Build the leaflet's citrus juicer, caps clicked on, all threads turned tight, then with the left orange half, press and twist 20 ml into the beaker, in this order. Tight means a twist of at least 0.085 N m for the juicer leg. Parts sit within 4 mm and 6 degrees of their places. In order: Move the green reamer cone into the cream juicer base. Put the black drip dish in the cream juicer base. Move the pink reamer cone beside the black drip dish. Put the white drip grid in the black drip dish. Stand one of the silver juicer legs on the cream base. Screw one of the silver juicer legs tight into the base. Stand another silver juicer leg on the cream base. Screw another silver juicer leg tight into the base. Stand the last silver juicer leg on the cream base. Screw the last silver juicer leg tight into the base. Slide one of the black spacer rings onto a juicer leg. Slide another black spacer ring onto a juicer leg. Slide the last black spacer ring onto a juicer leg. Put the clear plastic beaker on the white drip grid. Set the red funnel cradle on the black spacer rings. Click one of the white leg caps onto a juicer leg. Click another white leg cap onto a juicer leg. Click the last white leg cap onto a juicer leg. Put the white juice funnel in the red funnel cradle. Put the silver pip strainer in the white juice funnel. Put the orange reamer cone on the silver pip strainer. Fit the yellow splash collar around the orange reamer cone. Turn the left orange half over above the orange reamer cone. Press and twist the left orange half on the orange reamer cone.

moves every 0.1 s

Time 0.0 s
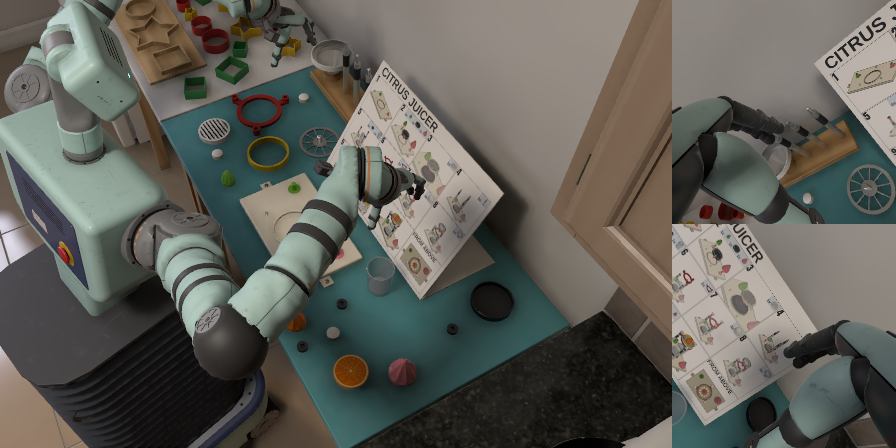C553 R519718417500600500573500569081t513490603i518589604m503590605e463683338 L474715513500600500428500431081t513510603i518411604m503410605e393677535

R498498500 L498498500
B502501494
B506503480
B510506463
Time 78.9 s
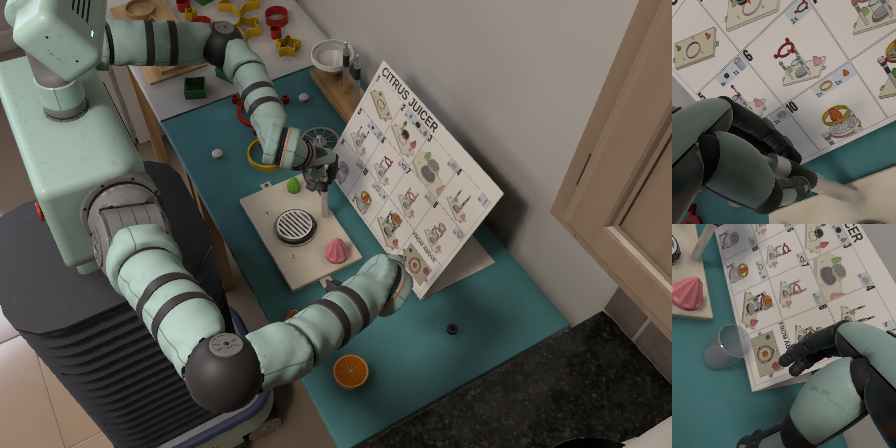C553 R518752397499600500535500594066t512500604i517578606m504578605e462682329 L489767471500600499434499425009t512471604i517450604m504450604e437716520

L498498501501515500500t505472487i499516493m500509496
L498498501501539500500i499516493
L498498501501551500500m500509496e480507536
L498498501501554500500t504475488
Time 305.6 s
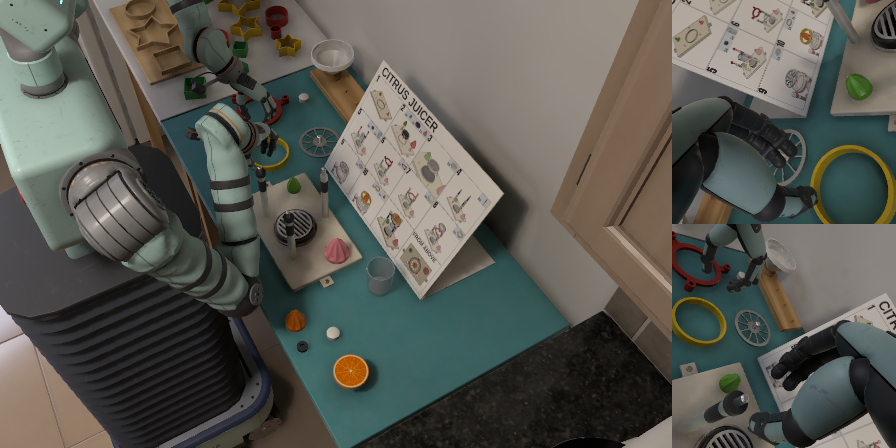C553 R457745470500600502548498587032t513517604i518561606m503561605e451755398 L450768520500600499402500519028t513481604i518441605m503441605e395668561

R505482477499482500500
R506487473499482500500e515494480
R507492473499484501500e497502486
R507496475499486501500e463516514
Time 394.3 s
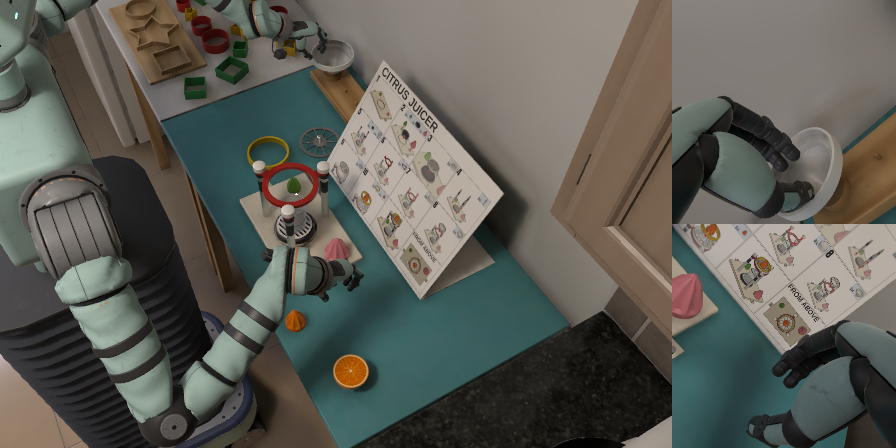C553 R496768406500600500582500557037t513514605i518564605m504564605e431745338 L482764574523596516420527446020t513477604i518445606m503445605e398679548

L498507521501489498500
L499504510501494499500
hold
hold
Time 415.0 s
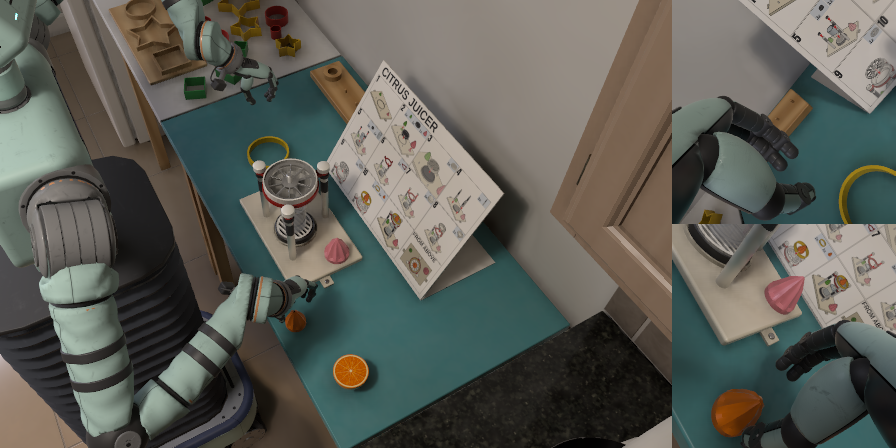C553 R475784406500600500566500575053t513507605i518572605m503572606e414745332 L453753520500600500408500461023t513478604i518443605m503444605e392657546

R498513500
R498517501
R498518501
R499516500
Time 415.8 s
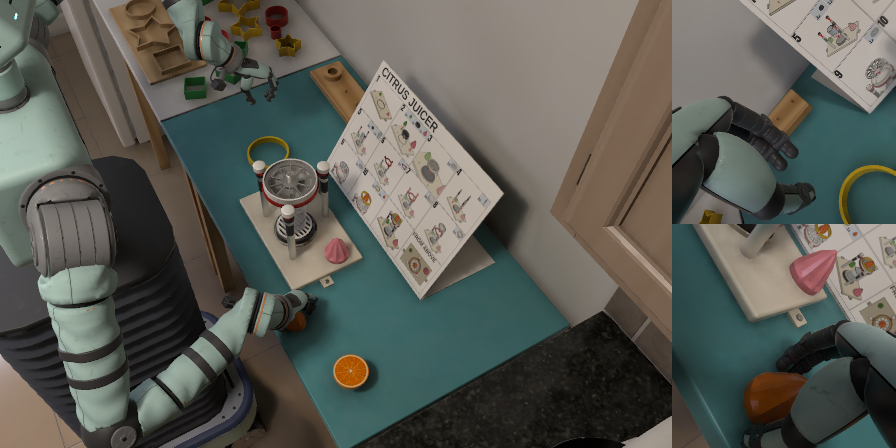C553 R474797406500600500566500575053t513507605i518572605m503572606e410748335 L453753520500600500408500461023t513478604i518443605m503444605e392656546

Re499501501
hold
Rt500503500i500497500m500497500
Rt500509500i500491500m500491500
R499499500t500512500i500488500m500488500
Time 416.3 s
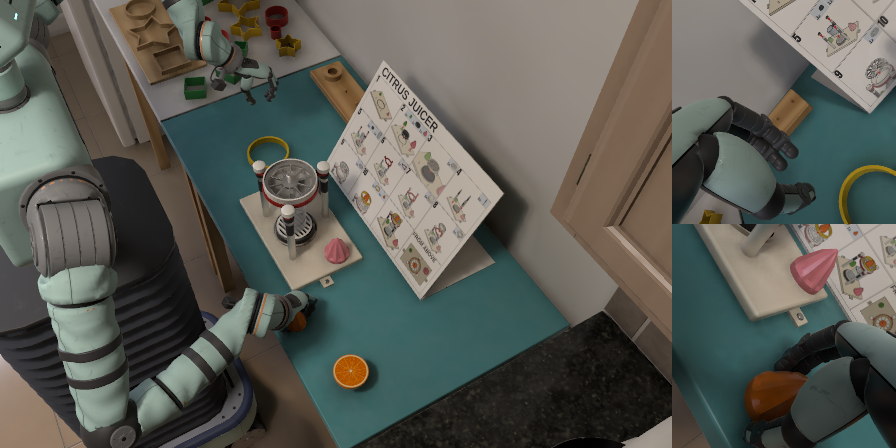C553 R474797406500600500566500575042t513512605i518566605m503567606e410748335 L453753520500600500408500461023t513478604i518443605m503444605e392657546

Rt500512500i500488500m500487500
Rt500507500i500495500m500497500
Rt501508498i499495499m500497498
Rt502519495i499490497m500494497
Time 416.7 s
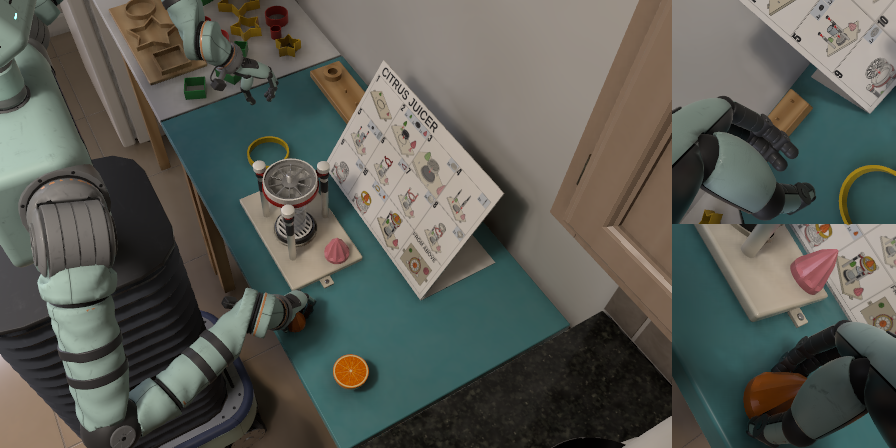C553 R474797406500600500566500575035t513515605i518562606m503563606e410748335 L453753520500600500408500461023t513478604i518443605m503444605e392657546

Rt502527491i499484495m500491496
R499497500t502526492
R499488500t502527492i499481495m501489497
R499477500
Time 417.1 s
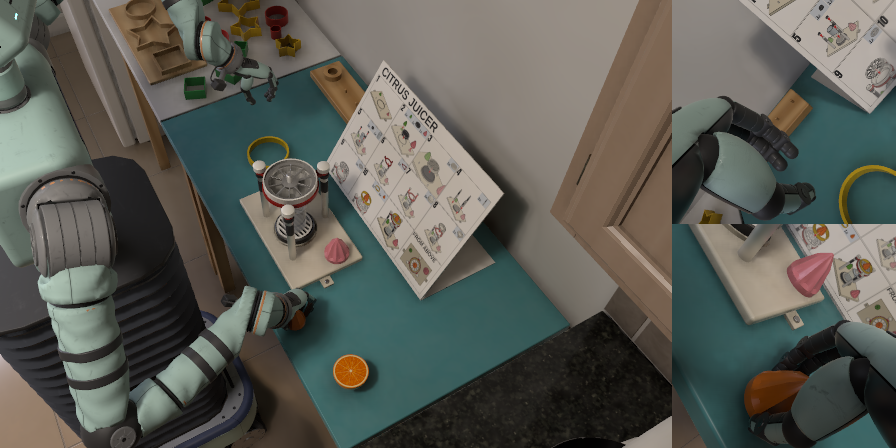C553 R474794406500600500566500575033t513516604i518561605m503562605e410748335 L453753520500600500408500461023t513478604i518443605m503444605e392657546

R499463503501499500500
R499453506
R499449511500499500500e523496500
R498448517e531498506
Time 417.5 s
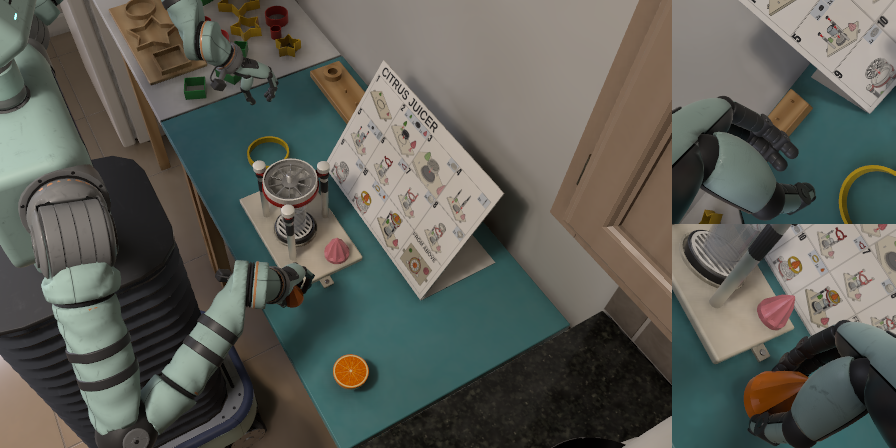C553 R474774410501600500565499576033t513516604i518561605m503562605e417745333 L453753520500600500408500461023t513478604i518443605m503444605e392656546

R498450522500498500500e540497511
R498452527500497501500e548496517
R497455531500497501500e553494524
R497458535500497500500e555491530
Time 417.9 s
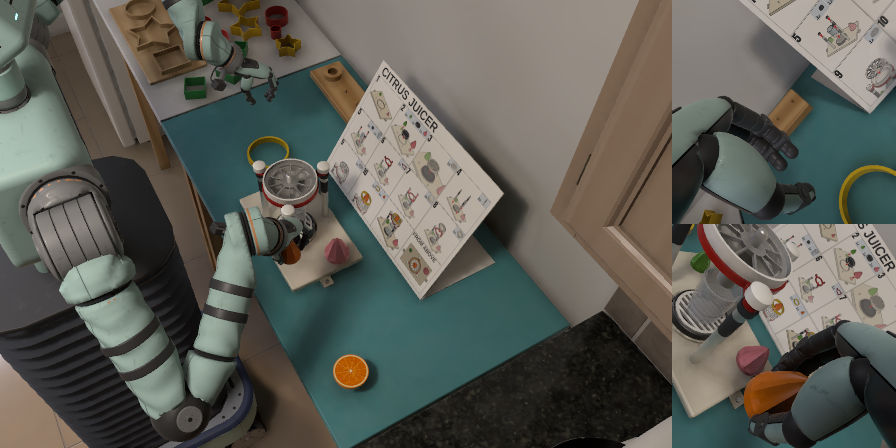C553 R473754422500600500562500578033t513516604i518561605m503562605e436744340 L453753520500600500408500461023t513478604i518443605m503444605e392657546

R497462540500496500500e555488538
R497467544500496500500e550487544
R496475548500496500500e541490550
R496484551501495501500e530494552
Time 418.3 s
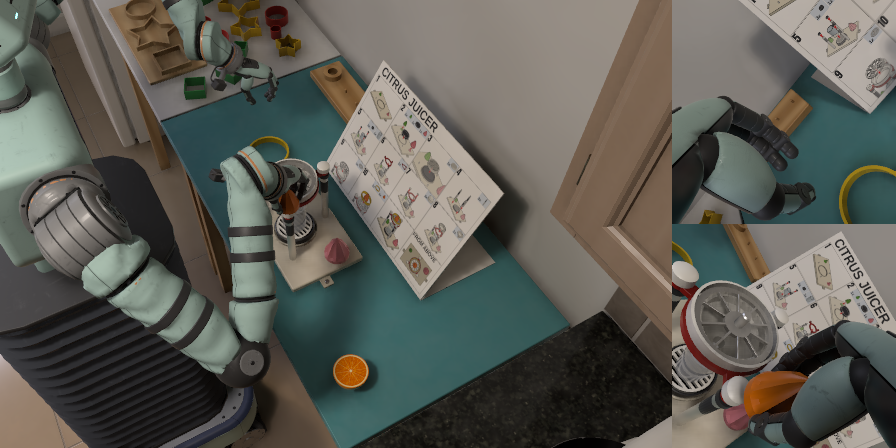C553 R473742442501600499557500582033t513516604i518561605m503562605e458739359 L453753520500600500408500461023t513478604i518443605m503444605e392656546

R496493552501495501500e518499551
R496501549501495500500e507503547
R496508537501496500500e498507533
R497513523
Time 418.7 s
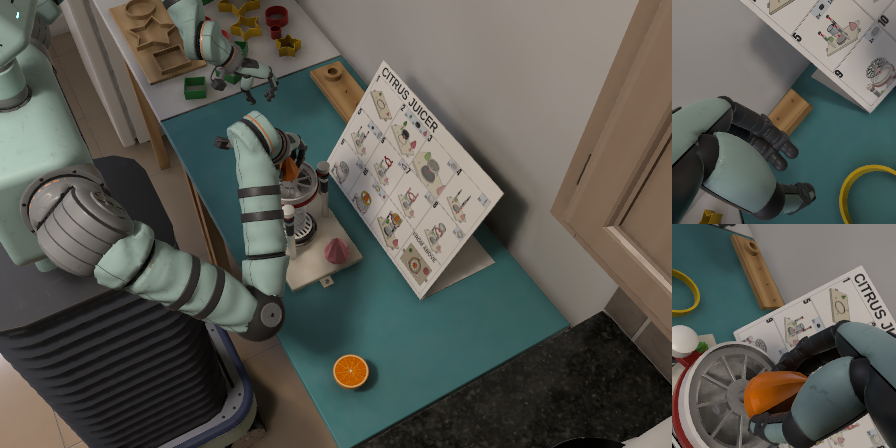C553 R472744461500600499552501585033t513516604i518561605m503562605e463739378 L453753520500600500408500461023t513478604i518443605m503444605e392656546

R498508510501499499500
hold
hold
R500499499
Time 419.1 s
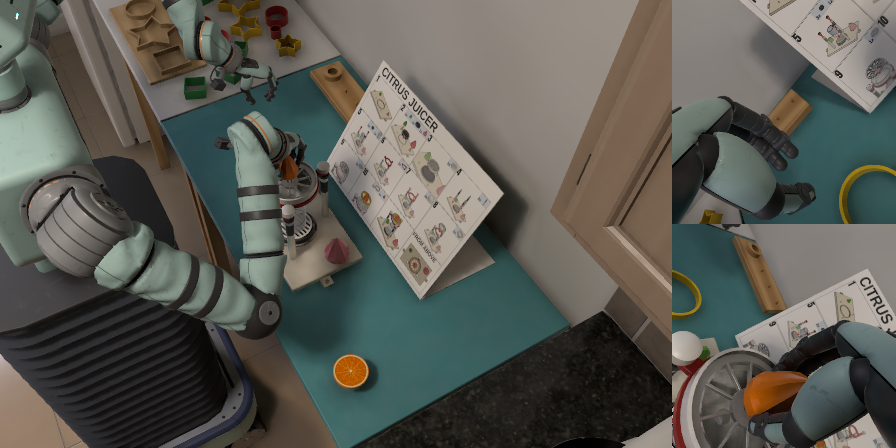C553 R471746463501600500552500586033t513516604i518561605m503562605e461740380 L453753520500600500408500461023t513478604i518443605m503444605e392656546

hold
R501501499502500501500
R501503499503500502500
R500504499
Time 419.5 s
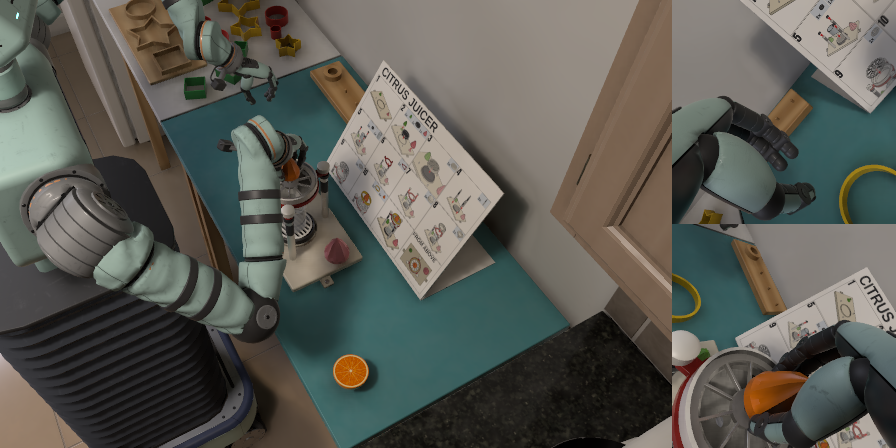C553 R472747463499600502552499586033t513516604i518561605m503562605e460741379 L453753520500600500408500461023t513478604i518443605m503444605e392656546

R500505499500500501500
R499506499
R499507500
R499508500
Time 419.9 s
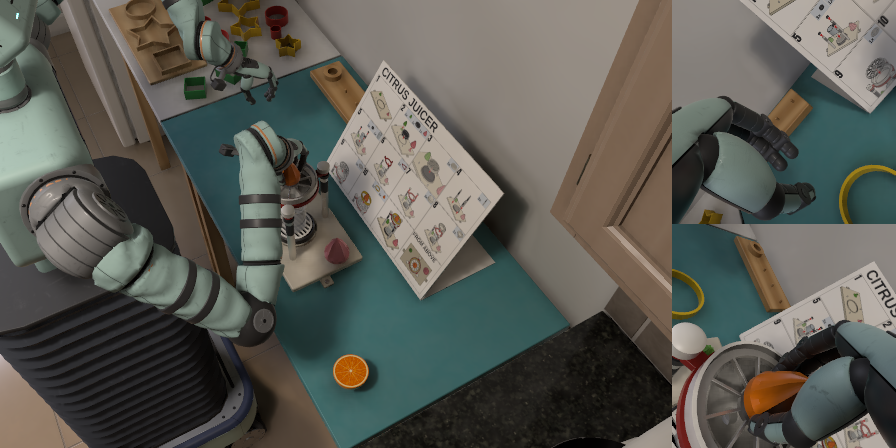C553 R472751463498600502552499586033t513516604i518561605m503562605e459743378 L453753520500600500408500461023t513478604i518443605m503444605e392656546

R499508499
R499505499
hold
hold
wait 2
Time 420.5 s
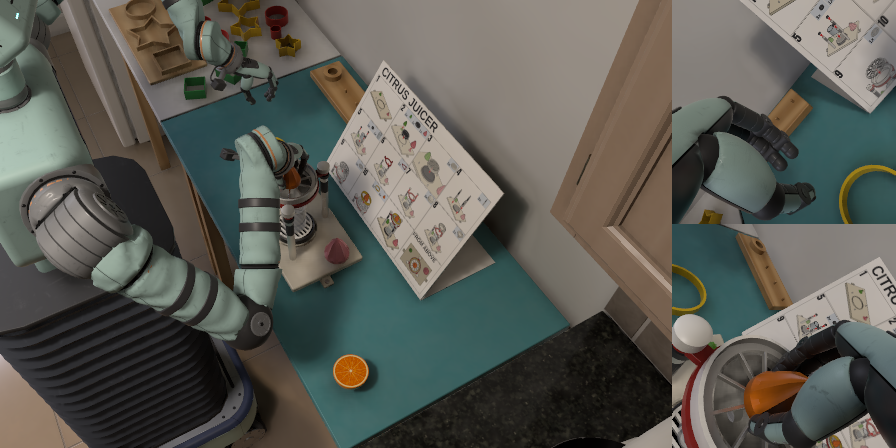C553 R472753463498600502552499586033t513516604i518561605m503562605e458744377 L453753520500600500408500461023t513478604i518443605m503444605e392656546

Rt501528492m501491498
hold
R499498499
hold
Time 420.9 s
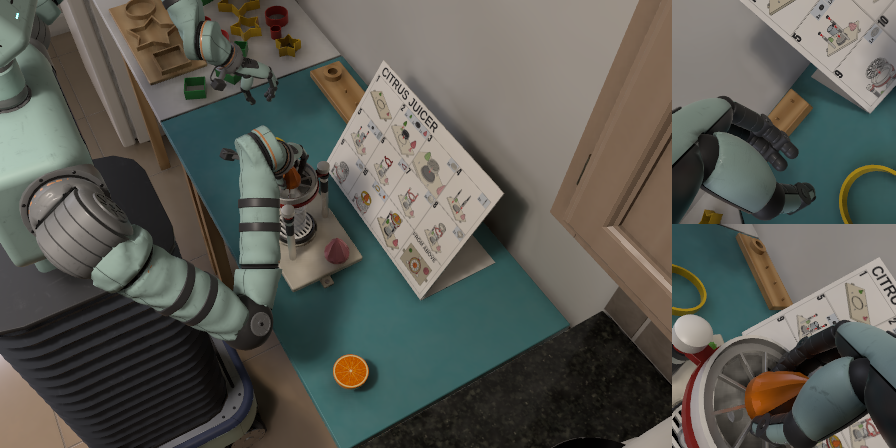C553 R472753463498600502552499586033t511516604i518561605m504562606e458744377 L453753520500600500408500461023t513478604i518443605m503444605e392656546

R500498499
hold
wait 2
Rt504527492m500489497 Lt500506502i500492501m500496501
Lt499523501i500474498m500481500
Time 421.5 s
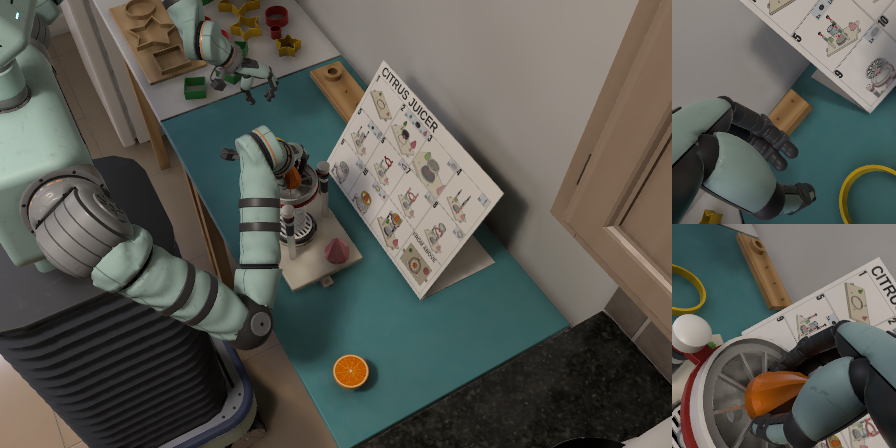C553 R472753463498600502552499586033t511516604i518561605m504562606e458744377 L453753520500600500408500461026t513480605i518441605m503443605e392656546

Lt500540494i500461492m500465496
Lt500542486i500459485m500455487
Lt499530485m500468488
Lt499516488i500485491
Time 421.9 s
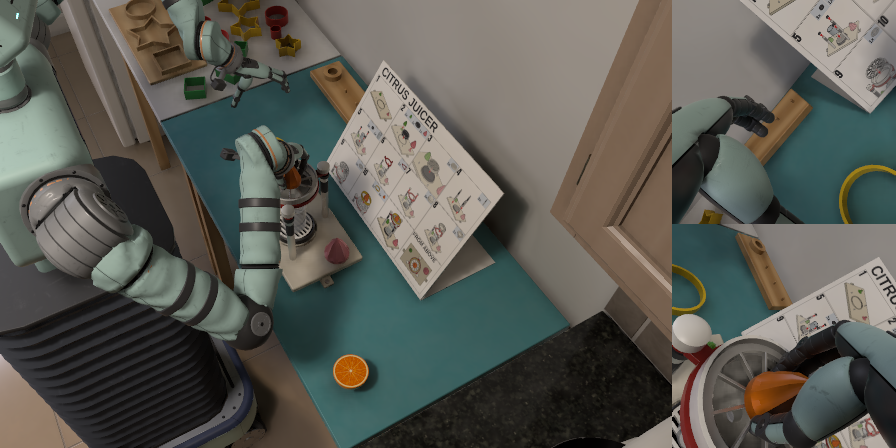C553 R472753463498600502552499586033t512516604i518561605m503562606e458744377 L453753520500600500408500461081t512524595i518396594m503398597e392656546

Lt501507494m501491494
Lt501503497i500498498
Rt503521495i499486497m500493498
Rt501507499i500495499m500497499 Lm500499499
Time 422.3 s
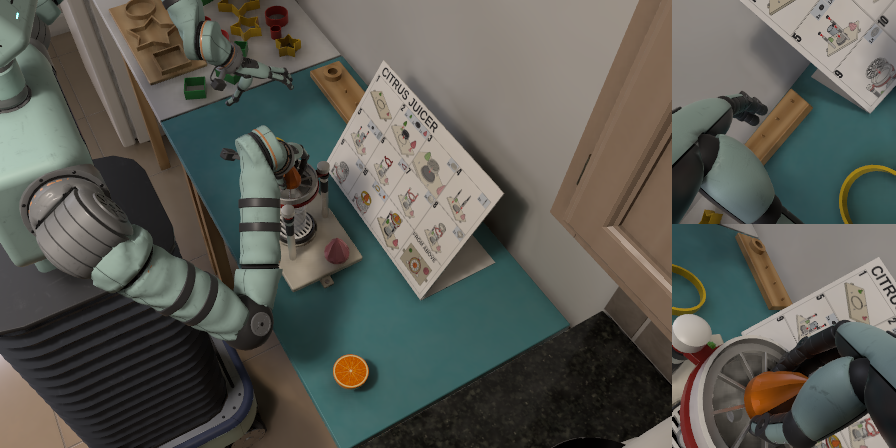C553 R472753463498600502552499586033t512516604i518561605m503562606e458744377 L453753520500600500408500461081t513531589i518390590m504389591e392656546

Rt500499500i500501500m500501500
Rt499499500i500501500m500501500
Rt500499500i500502500m500502500
Rt500498500i500502500m500502500
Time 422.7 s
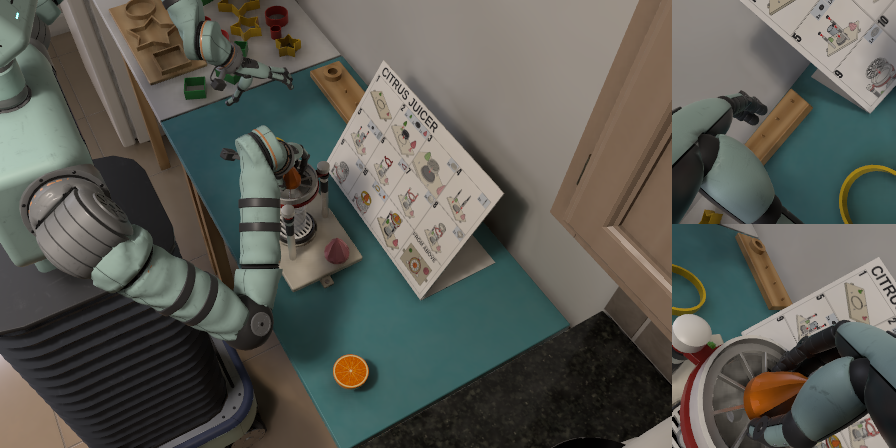C553 R472753463498600502552499586038t512513605i518563606m503564606e458744377 L453753520500600500408500461081t513531589i518390589m504389591e392656546

Rt500495500i500505500m500506500
Rt500492500i500509500m501509500
Rt500494500i500507500m501507500
Rt501497500
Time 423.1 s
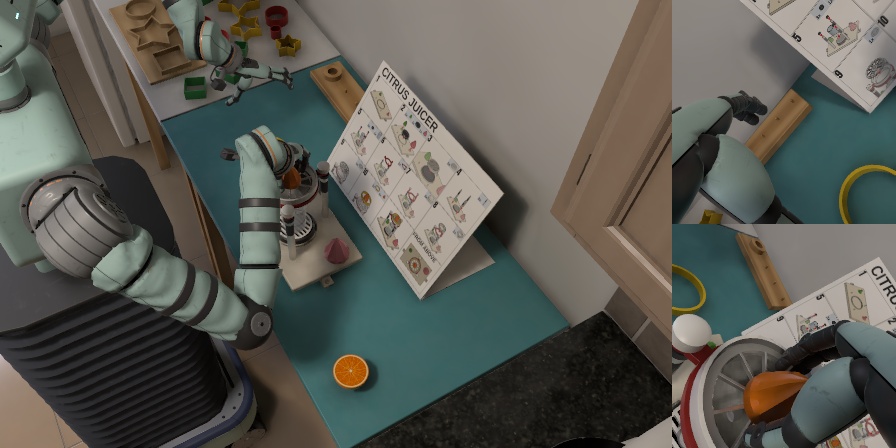C553 R472753463498600502552499586052t512507605i518571606m503572606e458744377 L453753520500600500408500461081t513531589i518390589m504389591e392656546

R499497500 L499500499t500497503i500503503m500503503
R499488499 L499510499500502500500t500495504i500505504m500505504
R500478498 L499523499500505500500t500496504m500505504
R504469494 L500537500500508499500t500497503i500504504m500505504
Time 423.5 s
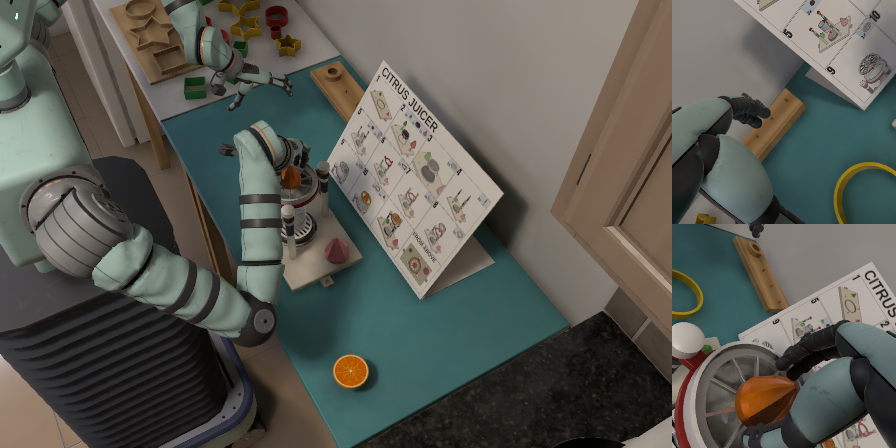C553 R472748462498600502552499586054t513506605i518572606m504573606e460742378 L453758520500600500407500464081t513528592i518394593m504393594e393661547

R509466487500499500500m500499500e516483497 L500547500500510499500i500503503e508540505
R518477476500497500500e509488483 L500550499500511499500t500498501e509542502
R526490466500496500500e502493471 L500548498500511499500t500498501
R529497461499496500500e497496467 L500539498500508500500t500499500i500503502m500502501
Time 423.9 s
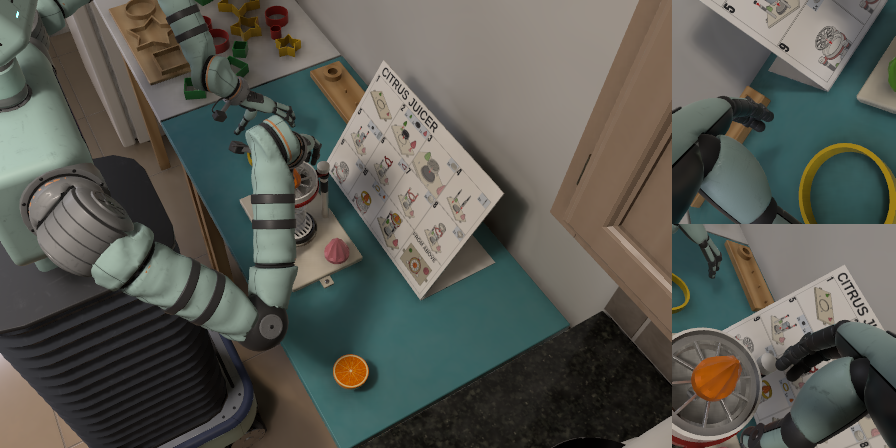C553 R480739453498600502548499587053t513506605i518572606m504572606e464736371 L454780520500600500402500480081t513525595i518397596m504397597e397679548

R530498460499496499500e495496469 L499528498500505500500i500501500m500501500
R530498461500496499500e494495471 L499514499500503499500t500499501
R529498462500497499500e495495474 L499504500t500500501i500499499
R529498463499497499500e495494478 Lm500499500
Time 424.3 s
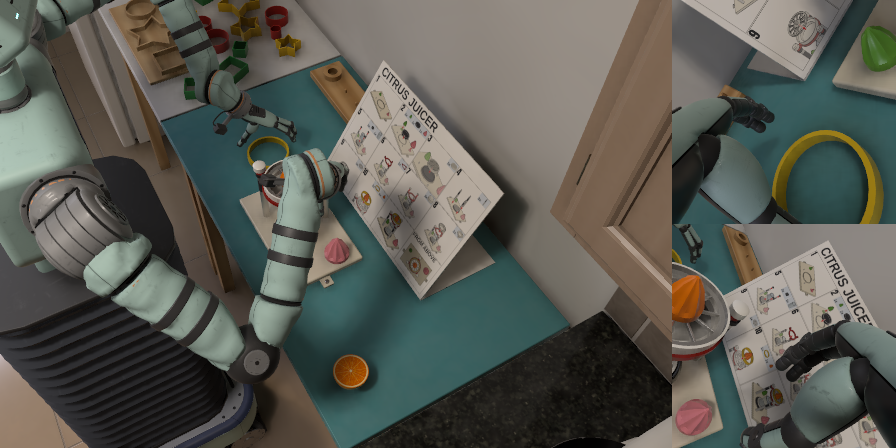C553 R494738436499600502543499590053t513506605i518572606m504572606e462734357 L454788519500600500401500485081t513524595i518398596m504398597e397686548

R530498463499496500500e496494482 Lt500499500
R529497463499496500500e497493485 Lt500499500
R527498465499497499500e498494487
R522498472499498499500e500495491 Lt500501500
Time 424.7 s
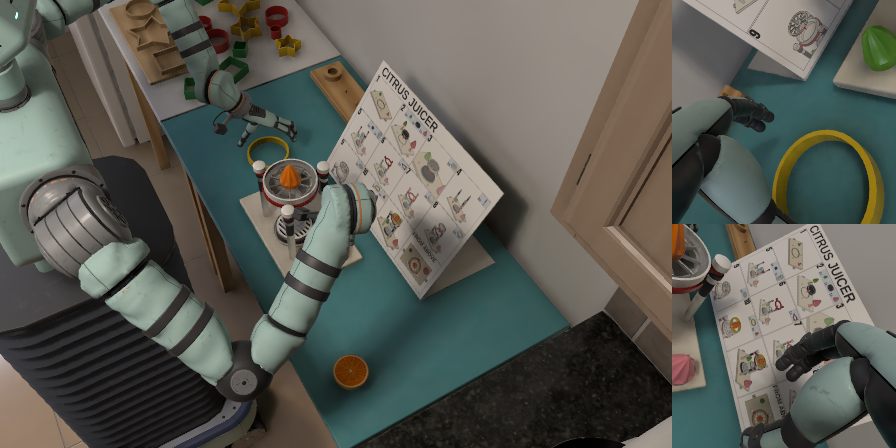C553 R507738420499600501538499593053t513506605i518572606m504572606e460731350 L454788519500600500401500485081t513523596i518398596m504397597e397686548

R515499480499498499500
R507498490
hold
hold
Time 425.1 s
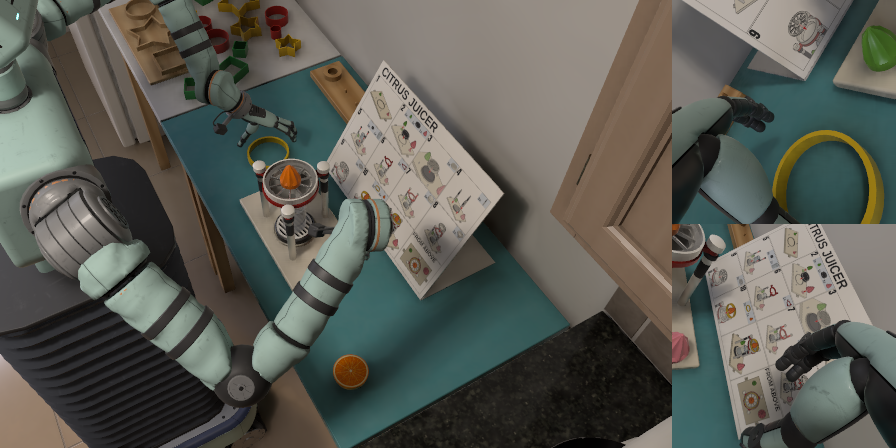C553 R511738414500600501536499593053t513506605i518572606m504572606e460730348 L454788519500600500401500485081t513524596i518398596m504397597e397686548

hold
hold
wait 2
R498499501
hold
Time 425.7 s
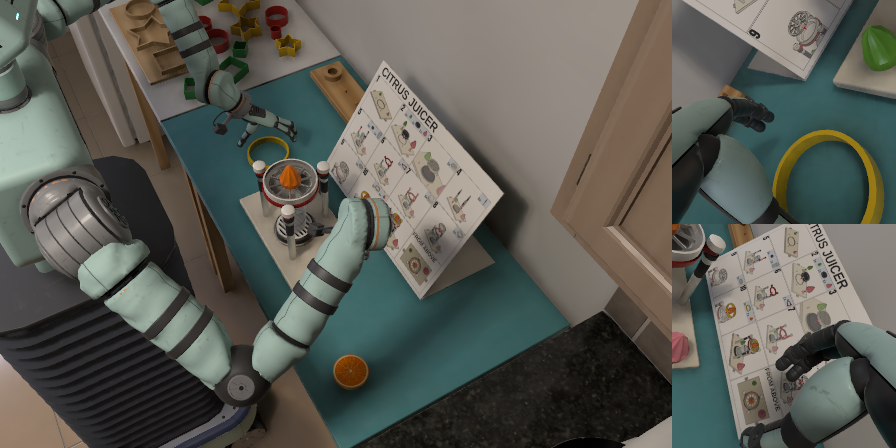C553 R511738414500600500536500593053t513506605i518572606m504572606e460730348 L454788519500600500401500485081t513524596i518398596m504397597e397686548

hold
hold
L498506501
L498513501
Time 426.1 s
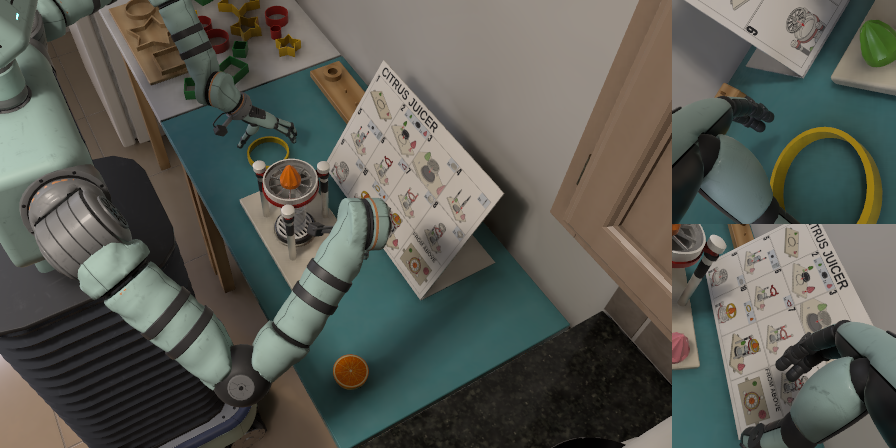C553 R511738414500600501536500593053t513506605i518572606m504572606e460730348 L454790520500600500401500485081t513524596i518398596m504397597e397687548

L498514501
L498513501
L499512500500500500500
L499510499
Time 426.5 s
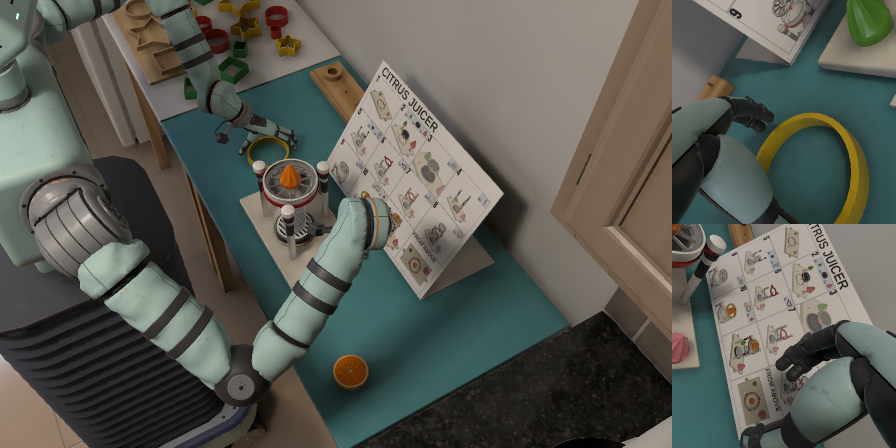C553 R511738415500600500536500593053t513506605i518572606m504572606e460730348 L454796520500600500401500485081t513524596i518398596m504397597e397693548

L499505500
hold
hold
Lt500497501i500502501m500503502
Lt500491505i500507505m500509506
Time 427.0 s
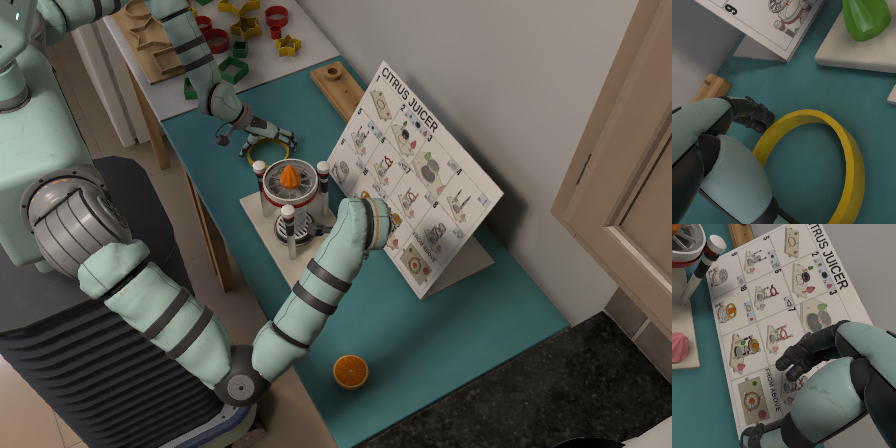C553 R511738415500600500536500593053t513506605i518572606m504572606e460730348 L454797520500600500401500485081t513523596i518399596m504398598e397695547

Lt500488507i500510507m500512508
Li500511507m500511506
Lt500497502i500501501m500504502
Lt500502498i500504501m500501499
